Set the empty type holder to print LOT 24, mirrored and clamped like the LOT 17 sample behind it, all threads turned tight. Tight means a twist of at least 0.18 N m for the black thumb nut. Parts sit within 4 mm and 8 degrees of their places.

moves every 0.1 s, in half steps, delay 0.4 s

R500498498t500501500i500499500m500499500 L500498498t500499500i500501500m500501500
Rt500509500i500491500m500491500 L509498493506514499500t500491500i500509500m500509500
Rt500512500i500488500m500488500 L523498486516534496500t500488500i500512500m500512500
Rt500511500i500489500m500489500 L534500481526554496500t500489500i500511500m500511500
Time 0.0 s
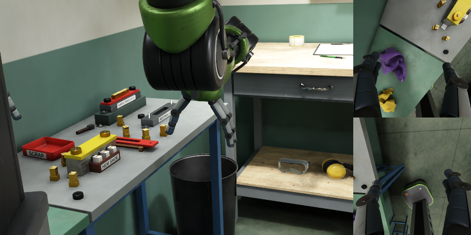C518 R509596506495599512593509465126t500425646i512574647m488574647e504533410 L386580511500599515600500498126t500575645i512426647m488426647e378528416

Rt500510499i500490499m500490499 L536502478534566497500t500489500i500511500m500511500
Rt500511500i500489500m500489500 L536504480538572502500t500489500i500511500m500511500
Rt500511500i500489500m500489500 L534506479541574506500t500489500i500511500m500511500
Rt500512500i500488500m500488500 L534506481541576512500t500489500i500511500m500511500
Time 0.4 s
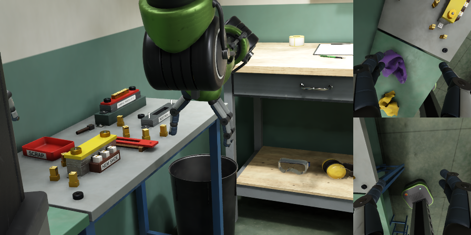C518 R509596506495599512593509465111t500435646i512563647m488563647e504533411 L388580510503598520599500487112t500565646i512436647m488436647e378528415

Rt500511500i500489500m500489500 L536508480540576516500t500489500i500511500m500511500
Rt500511500i500489500m500489500 L536508482538574522500t500489500i500511500m500511500
Rt500511500i500488500m500488500 L538508480537574529500t500489500i500511500m500511500
Rt500512500i500488500m500488500 L538510480535574533500t500489500i500512500m500512500
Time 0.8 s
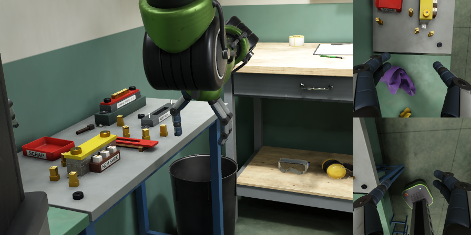C518 R509596506495599512593509465086t500448646i512551647m488551647e504533411 L395580507514592538585509448086t500552646i512449647m488449647e380531410

Rt500512500i500488500m500488500 L540510480532574537500t500488500i500512500m500512500
Rt500512500i500488500m500488500 L540510482528574540500t500488500i500512500m500512500
Rt500502499i500498499m500498499 L540510482524574542500t500494500i500504500m500504500
Rt500510497i500492498m500492498 L539510484522574542500t500490497i500508498m500508498
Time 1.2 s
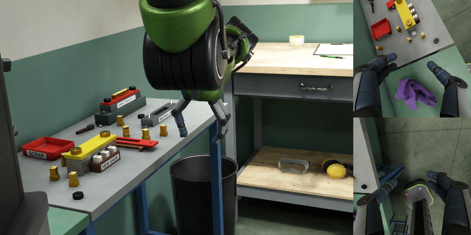C518 R509596506495599512593509465058t500462646i512537647m488537647e504533411 L401582505521584550553533422060t500539646i512462647m488462647e382533405

Rt500505500i500495500m500495500 L539510484518576542500t500495500i500505500m500505500
Rt500508498i500494499m500494499 L541512484516578541500t500492498i500506499m500506499
Rt500517494i500486496m500486496 L540514482514578541500t500483494i500513496m500513496
Rt500503499i500497499m500497499 L541514484512580537500t500496499i500503499m500503499
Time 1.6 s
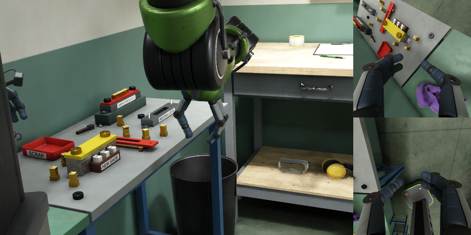C518 R510596506495599512593509465038t500472645i512527646m488527646e504533411 L408584502525581554506554416037t500527646i512473647m488473647e385535401

Rt500509497i500492498m500492498 L539514484509580535500t500505502i500498501m500498501
Rt500491504i500506503m500506503 L539514484509582531500t500510504
L539514484509584527500
L537516484510584521500
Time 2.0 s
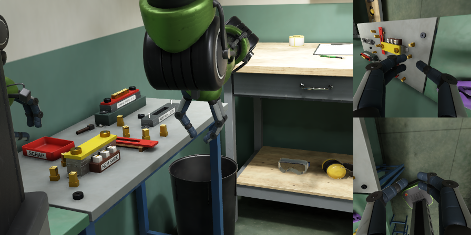C518 R510596506495599512593509465013t500486642i512516644m488516644e504533411 L415586500529582549457557430013t500513642i512483644m488483644e389535400

L537516486510586517500
L537518486511586513500
L537518486515586511500
L535518485519586506500
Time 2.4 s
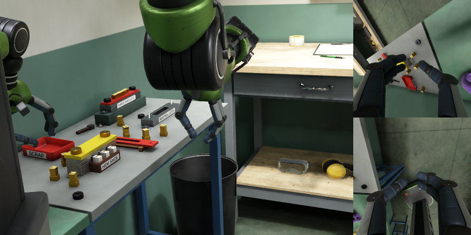C518 R510596506495599512593509465022t500480645i512519646m488519646e504533411 L422589497535586538421549464025t500522645i512479646m488479646e392535400

L535518485522584502500
L535518487526584498500
L533518487528580495500
L531518487531576493500
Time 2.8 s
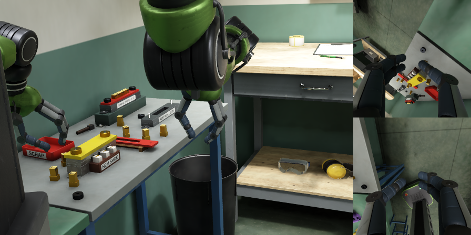C518 R510596506495599512593509465025t500478645i512521647m488521647e504533411 L429592495544587524410543511026t500522646i512479646m488479646e393535398

L533518487535570493500
L525514490529554493500
L515508491
L506502495508512497500
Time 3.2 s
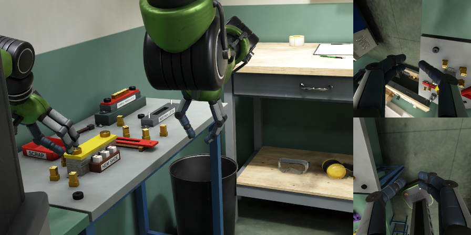C518 R510596506495599512593509465025t500478645i512521647m488521647e504533411 L436595493554584512428539557026t500522646i512479646m488479646e391536394

hold
hold
hold
hold
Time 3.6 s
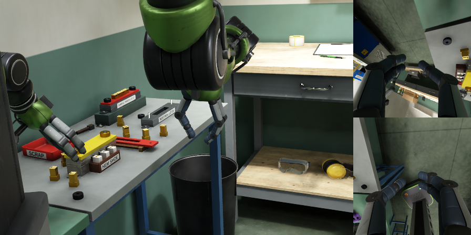C518 R510596506495599512593509465025t500478645i512521647m488521647e504533411 L440598491559580507449530580026t500522646i512479646m488479646e390537391

hold
R498496496 L498498496
R497496494 L497496494
hold
R498498496
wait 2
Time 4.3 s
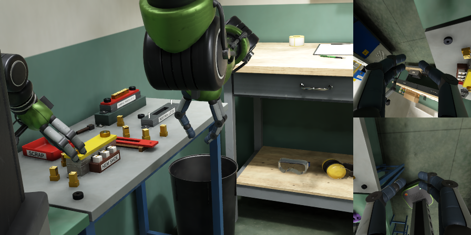C518 R510596506495599512593509465025t500478645i512521647m488521647e504533411 L440598491560580508449530581026t500522646i512479646m488479646e390538391

hold
B501498501
B503494504
B505490506
B507486509
B509482511
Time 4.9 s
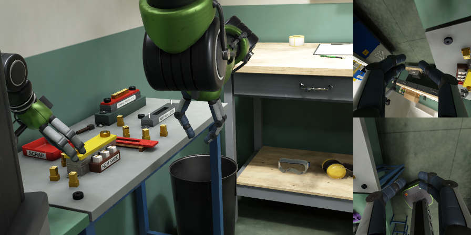C518 R509596506495599512593509465025t500478645i512521647m488521647e504534410 L440597491560580508449530581026t500522646i512479646m488479646e390538390

B511478513
B513475515
B514472518
B516468520
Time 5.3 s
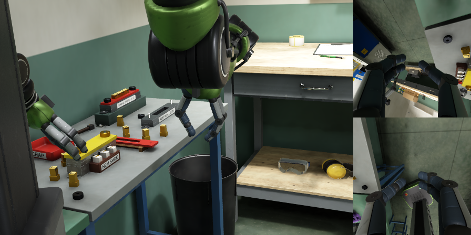C518 R510596509495599512594509466025t500478645i512521647m488521647e506533414 L441597493560580509448530580026t500522646i512479646m488479646e393538392

B518465522
B520462524
B521458526
B523455528
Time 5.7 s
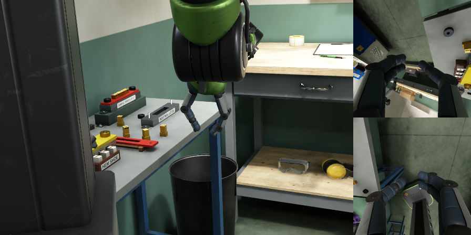C518 R513596519494599512595509471025t500478645i512521647m488521647e514533423 L445597499559580511444530577026t500522646i512479646m488479646e402538396

B525453530
B526451531
B527448533
B528445534
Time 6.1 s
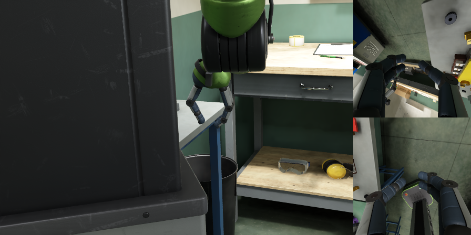C518 R517596533493599511597509478025t500478645i512521647m488521647e525533438 L450597509558580516439530573026t500522646i512479646m488479646e415538403

B530443535
B531442537
B532440538
B532439539
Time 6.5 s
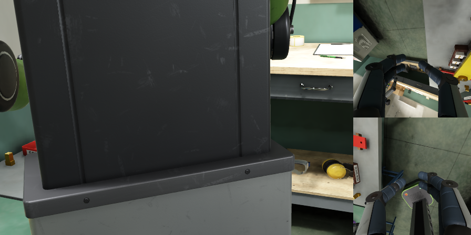C518 R520596553492599511599509487025t500478645i512521647m488521647e537533459 L456597523556580521432530567026t500522646i512479646m488479646e431538413

B533438539
B534437540
B534435541
B534435541
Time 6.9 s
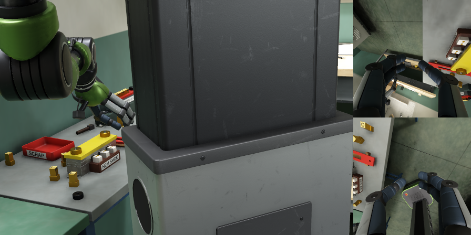C518 R522596577491599510600509499025t500478645i512521647m488521647e549533486 L462597539553580527425530559026t500522646i512479646m488479646e449538428

B535435541
B535435541
L498500498 B535434541
B535435541
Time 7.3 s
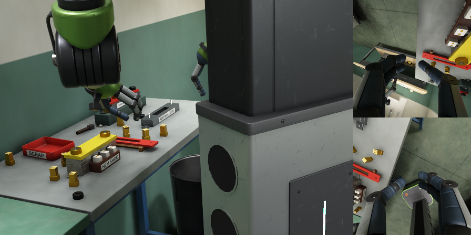C518 R520596603490599508599509511025t500478645i512521647m488521647e558533515 L465597558550580534418530549026t500522646i512479646m488479646e466538446

B534436541
B534437540
B533437540
B533438539
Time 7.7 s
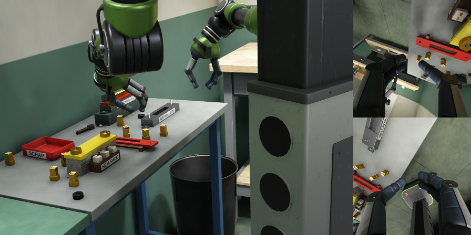C518 R515596629489599507597509523025t500478645i512521647m488521647e564533547 L466597578545580540413530538026t500522646i512479646m488479646e481538467

B532440538
B531442536
B529444535
B528446534
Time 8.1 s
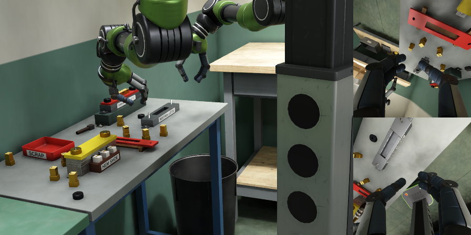C518 R507596654488599506593509535025t500478645i512521647m488521647e566534579 L465597597540580545408530527026t500522646i512479646m488479646e494538488

B527448533
B526450532
B525452530
B523455528
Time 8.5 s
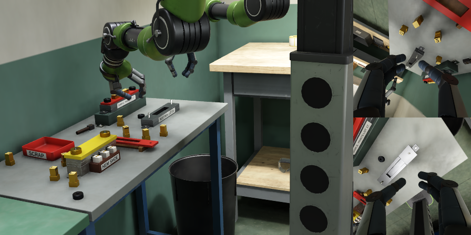C518 R497596676488599504589509546025t500478645i512521647m488521647e564534608 L461598615534580549406530516026t500522646i512479646m488479646e503538510

B522458526
B520462524
B518465522
B516468520
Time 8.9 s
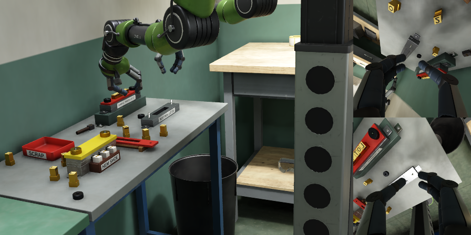C518 R486596694487599503584509554025t500478645i512521647m488521647e560534632 L457598629529580552405530507026t500522646i512479646m488479646e508538529

B514471518
B513475516
B511479514
B509482511
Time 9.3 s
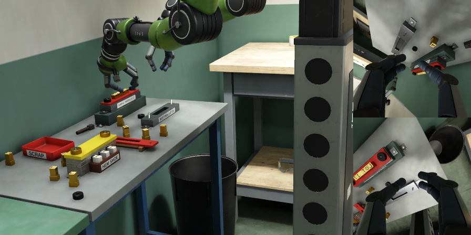C518 R477596707487599502579509560025t500478645i512521647m488521647e555534651 L453598640525580554405530500026t500522646i512479646m488479646e511538544

B507486508
B505490506
B503494504
hold
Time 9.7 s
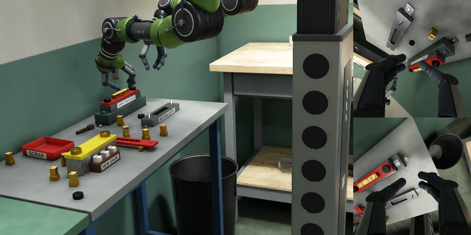C518 R470596715487599501576509564025t500478645i512521647m488521647e551534663 L449598647522580556405530495026t500522646i512479646m488479646e513538553

hold
hold
hold
hold
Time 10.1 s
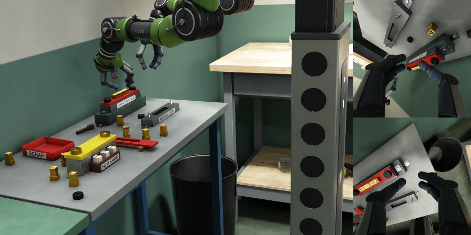C518 R467596718487599501575509566025t500478645i512521647m488521647e549534668 L448598650521580556405530493026t500522646i512479646m488479646e513538558

hold
L498510498
L496522496
L493538493
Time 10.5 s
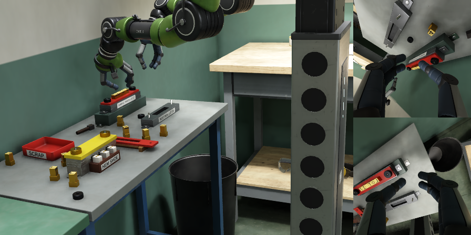C518 R467596717487599501575509566025t500478645i512521647m488521647e549534668 L448597649521580556405530493026t500522646i512479646m488479646e513538558

L489548493500502500500
L487556491
L485558493500502502500
L487556493
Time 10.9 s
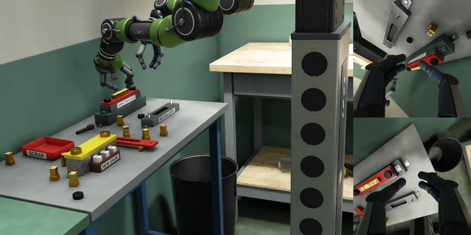C518 R467596718487599501575509566025t500478645i512521647m488521647e549534668 L447599649521580556405530493026t500522646i512479646m488479646e513537558

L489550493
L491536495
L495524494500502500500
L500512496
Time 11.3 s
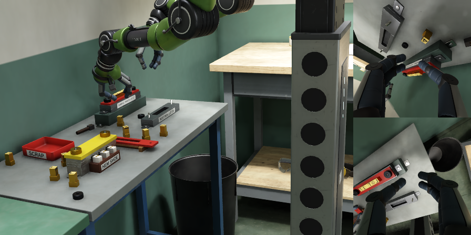C518 R467596718487599501575509566025t500478645i512521647m488521647e549534668 L445608648522580556405530494026t500522646i512479646m488479646e510537560

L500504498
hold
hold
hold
